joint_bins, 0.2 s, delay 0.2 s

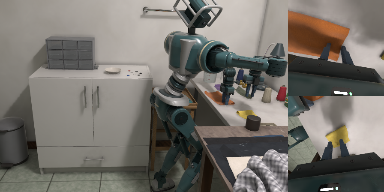R joints 94 65 -102 129 90 -84 -9, 331 -239 885, -6 2 -100, 95 -30 -7, 24. L joints 84 -1 -111 102 -101 72 -85, 301 -65 773, 1 2 -100, -18 -98 -2, 35. Torso joints 348. Base. Camera -842 -1400 1416, 36 87 -35, 93 -37 4

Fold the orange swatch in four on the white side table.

128 128 128 128 128 128 128 55 128 129 128 128 128 127 127 68 128 128 128 128
